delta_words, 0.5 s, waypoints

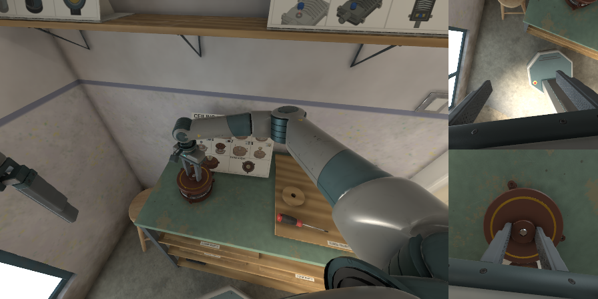R -137 627 466, 0 100 0, -85 0 53, 47. L -358 315 122, 0 100 0, 96 0 29, 128. Base. Camera 1592, 0 70 71, 100 0 0

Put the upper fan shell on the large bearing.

R down 13 close 10 L right 0 tipaway 0 B500500500
